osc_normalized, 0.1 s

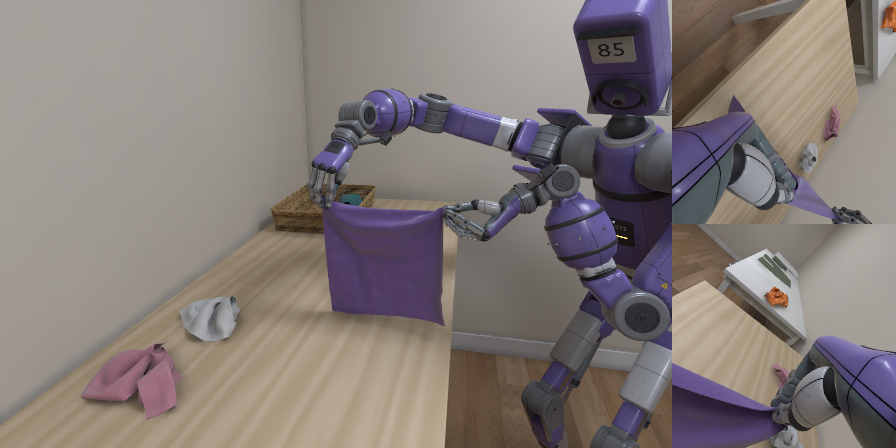R 661 -300 1078, 22 -6 -97, 81 56 15, 0, tips 13 39 125, 21 48 125, 4 50 125, -12 47 121. L 474 -116 1065, 70 -70 14, -39 -22 89, 0, tips 10 -37 125, 18 -44 123, 5 -50 126, -13 -47 122. Base. Camera 1100 542 1333, -46 -84 -30, -87 49 -3

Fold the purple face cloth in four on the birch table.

[0.060, 0.031, -0.030, 0.005, -0.007, 0.001, 1.00, 0.000, 0.000, 0.000, 0.000, 0.000, 0.000, 0.000, 0.000, 0.000, 0.000, 0.000, 0.000, 0.059, 0.030, -0.029, 0.000, 0.000, 0.000, 0.99, 0.000, 0.000, 0.000, 0.000, 0.000, 0.000, 0.000, 0.000, 0.000, 0.000, 0.000, 0.000, 0.000, 0.000, 0.000]
